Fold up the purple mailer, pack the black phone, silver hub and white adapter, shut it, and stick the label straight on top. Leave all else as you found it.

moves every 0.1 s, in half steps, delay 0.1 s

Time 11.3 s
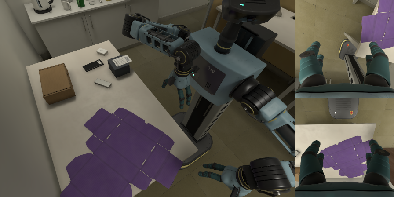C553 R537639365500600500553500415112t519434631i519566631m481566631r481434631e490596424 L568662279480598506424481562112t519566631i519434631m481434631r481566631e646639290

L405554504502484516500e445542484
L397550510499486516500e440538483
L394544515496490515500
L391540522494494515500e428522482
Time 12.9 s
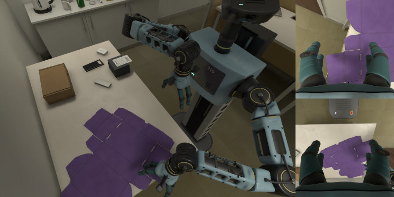C553 R537639365500600500553500415112t519434631i519566631m481566631r481434631e490596424 L514681285461590481424481562112t519566631i519434631m481434631r481566631e610637280

L486498495490502503500e486484498
Le492490499
L497498500497500500500
hold
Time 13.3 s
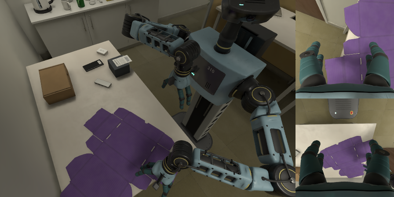C553 R537639365500600500553500415112t519434631i519566631m481566631r481434631e490596424 L512681284460588476425483564112t519566631i519434631m481434631r481566631e608635279

hold
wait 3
L502498506
hold
hold
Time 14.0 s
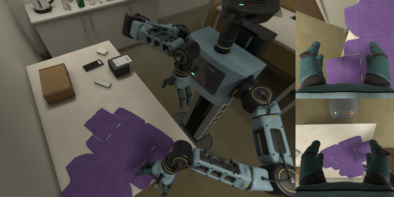C553 R537639365500600500553500415112t519434631i519566631m481566631r481434631e490596424 L512681284460589476425484564112t519566631i519434631m481434631r481566631e608635279

L501498504
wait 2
R461516492495500504500t500509500i500491500m500491500r500509500 Lt500490500i500510500m500510500r500490500
R421534482490498507500t500512500i500488500m500488500r500512500 L500500503t500488500i500512500m500512500r500488500
R387548473487498510500t500511500i500489500m500489500r500511500 L500502503498500501500t500489500i500511500m500511500r500489500
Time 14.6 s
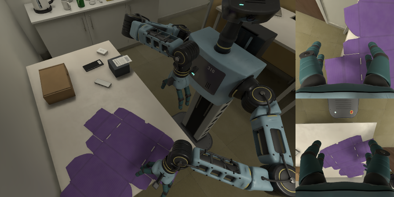C553 R533641363499600498553499415101t519442632i519559632m481559632r481441632e489598426 L512681284460588476425484564100t519558632i519441632m481441632r481559632e608635279

R374554470486498511500t500511499i500490499m500490499r500510499 Lt500489500i500511500m500511500r500489500
R370554468486498511500t500511500i500489500m500489500r500511500 L501502502t500489500i500511500m500511500r500489500
R372556467486498511500t500511500i500489500m500489500r500511500e481536537 L501502502t500489500i500511500m500511500r500489500
R372556467485498514500t500505500i500488500m500488500r500512500 L501502502t500490500i500511500m500511500r500489500
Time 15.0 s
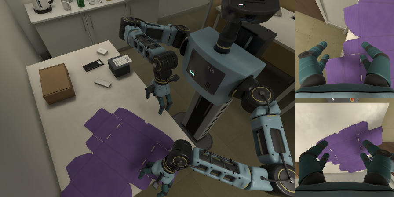C553 R512650358494599491554496416075t519455631i519546631m481546631r481454631e485605432 L512681284460588475425484564075t519544631i519454631m481454631r481546632e608635280

R370556468485498514500t500505500i500496500m500496500r500504500 L501502502t500496500i500504500m500504500r500496500
R370554468484498512500t500505500i500496500m500496500r500504500 L501502502t500496500i500504500m500504500r500496500
R369554469484498512500t500504500i500495500m500495500r500505500 L501502502i500503500m500503500r500497500
R369556466484498512500t500512498i500480497m500480497r500520497 L500502503t500489498i500517498m500517498r500483498
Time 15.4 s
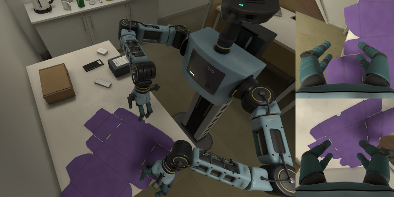C553 R492659352489598483556492417063t519461631i519540631m481540631r481460631e482611436 L512682284460588475425484564063t519538631i519460632m481460632r481540632e608636280

R369556466485498514500t500505499i500494499m500494499r500506499e495530506 L501502502t500497499i500505499m500505499r500495499
R369556466485498514500t500498500i500503500m500503500r500497500 L501502502t500502500i500499500m500499500r500501500
R370554468484498515500 L501502502
R370554468482498513500 L501502502
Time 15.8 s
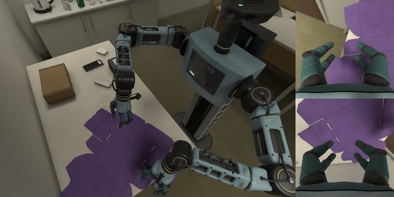C553 R473667347484596477557490418053t519465631i519534631m481534631r481466631e482614436 L512683284460588475425484564055t519536631i519465631m481465631r481535631e608636280

R370554468482498513500 Lr500502500
R370556468484500512500 L500502503
R371556465484500512500 L501502502
R371556465484498512500e516542448 L501504502
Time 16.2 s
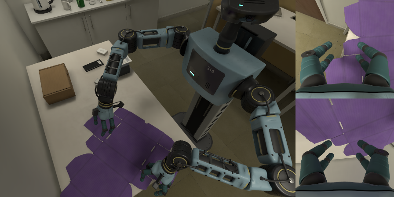C553 R452676341479593469558486420060t519462631i519538631m481538631r481462631e482621433 L512683284460588475425484564059t519538631i519463631m481463631r481538631e608636280

R377552467485498514500e521538439
R410536478488500511500
R450520490
hold
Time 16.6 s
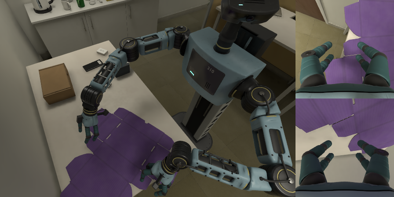C553 R434683336475589463560484421060t519462631i519538631m481538631r481462631e484627425 L512684284460588475425484564059t519538631i519462631m481462631r481538631e608636280

R496500501
hold
hold
hold
hold
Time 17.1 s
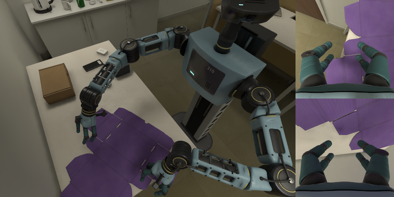C553 R433684335473588462559484421060t519462631i519538631m481538631r481462631e485628423 L512684284460588475425484564059t519538631i519462631m481462631r481538631e608636280

hold
R504496505
hold
R504496505
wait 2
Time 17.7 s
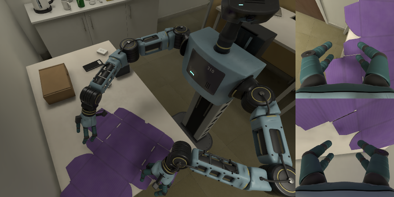C553 R433684336473588462559484421060t519462631i519538631m481538631r481462631e485628424 L512684284460588475425484564059t519538631i519462631m481462631r481538631e608636280

hold
R501528504 L501532504
R501556504 L501562504
R502572506 L499578506
R502566506 L501570504
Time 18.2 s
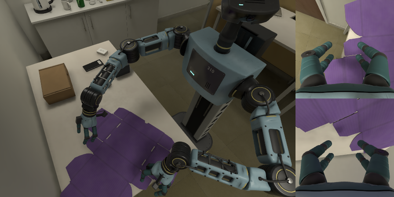C553 R433689336473588462560484421060t519462631i519538631m481538631r481462631e485631423 L512689284460588475425484564059t519538631i519462631m481462631r481538631e608639280

R503550508 L504552505
R506534511 L507536510
R518520524 L514520519
R531508537500502500500 L523510527
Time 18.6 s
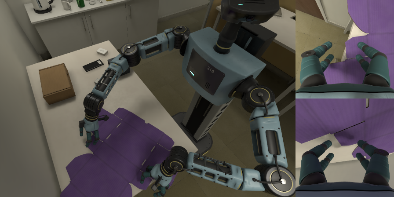C553 R433697337473588462559484421060t519462631i519538631m481538631r481462631e485634424 L512698285460588475425484564059t519538631i519462631m481462631r481538631e609641281

R549502555500508500500e475484577 L533502530e519492498
R566500571500514500500 L540500530
R578500579499516498500 L542498529
R584500582499518498500 L543498527
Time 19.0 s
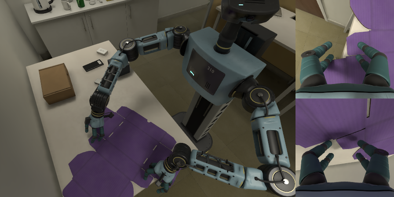C553 R439697343471588463557485419059t518462631i519538631m481538631r481462631e482632434 L516699289460588475425484564059t519538631i519462631m481462631r481538631e611641281

R587502582499518498500 L543500530e531510504
R587502582500518497500 L545500529e534522509
R587502582500518497500 L543500530e534530512
R587502582500518497500t501499501 L543498530e535530513
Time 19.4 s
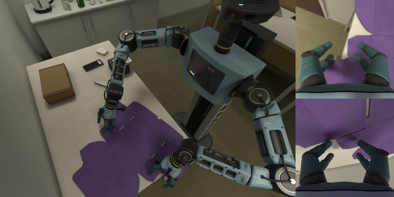C553 R452697356467588465549484414059t518462631i519538631m481538631r481462631e481630449 L523699293460588475425484564059t519538631i519462631m481462631r481538631e617641281

R588502579500518497500 L541498531e534530515
R589502581500518497500 L541498531e532528516
R589502581502520499500 L540500533e532530519
R590502580500520500500 L541500534e532530519
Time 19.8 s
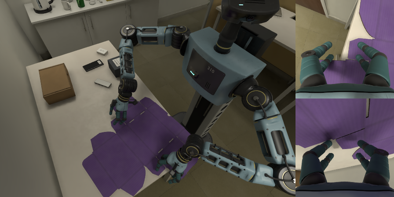C553 R468697370464588469539484409059t519463632i519538631m481538631r481462631e483630462 L531699299460588475425484564059t519538631i519462631m481462631r481538631e624647284

R590502580500520500500t500498500 L539500535e530530520
R589502578499518498500 L539500535e528530521
R578502566500516497500 L533500530e524526519
R563502553500514497500 L527500525e519520516
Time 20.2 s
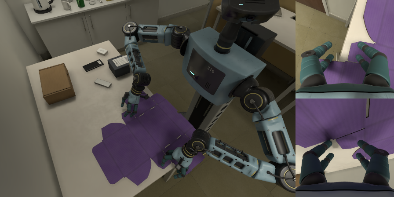C553 R482697383461588473530484406060t518462631i519538631m481538631r481462631e485631470 L537699304460588475425484564059t519538631i519462631m481462631r481538631e629651287

R545502539 L519500518e511514512
R532498529500506500500 L514494515e507512510
R519468518500504500500t501498499 L506464508e500514507
R509440508 L502436506e493518508
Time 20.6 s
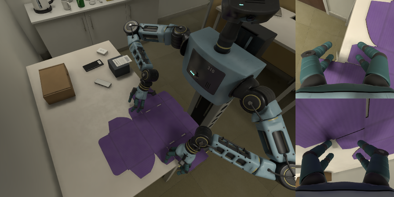C553 R489697389460588475525484405060t518462631i519538631m481538631r481462631e486631473 L540699307460588475425484564059t519538631i519462631m481462631r481538631e631653288

R502438503t500500499 L500438503e489516506
Rt500501500
R500484500
hold
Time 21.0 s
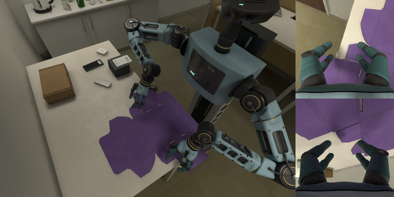C553 R490689389460588475524484404061t519461630i519538631m481538631r481462631e486628474 L540691307460588475425484564059t519538631i519462631m481462631r481538631e630655289

hold
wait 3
R500500500 L502500499
hold
hold
